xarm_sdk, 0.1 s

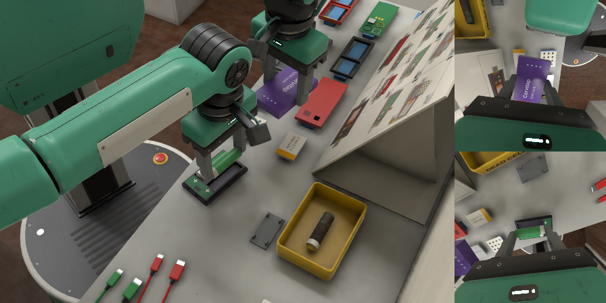R 449 99 62, -1 0 -100, 14 -99 0, 64. L 433 242 112, 0 -1 -100, -99 -14 0, 59. Camera 861 -170 704, -51 34 -79, 61 79 -5
right.set_servo_cartesian([448.7, 98.7, 61.9, 179.9, 0.6, 8.1])
right.set_gripper_position(494)
left.set_servo_cartesian([433.0, 241.9, 112.1, -179.8, -0.5, -82.1])
left.set_gripper_position(453)

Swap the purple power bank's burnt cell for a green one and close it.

right.set_servo_cartesian([449.2, 98.3, 53.1, 179.9, 0.6, 8.1])
right.set_gripper_position(419)
left.set_servo_cartesian([432.8, 242.0, 112.3, -179.8, -0.6, -82.1])
left.set_gripper_position(348)
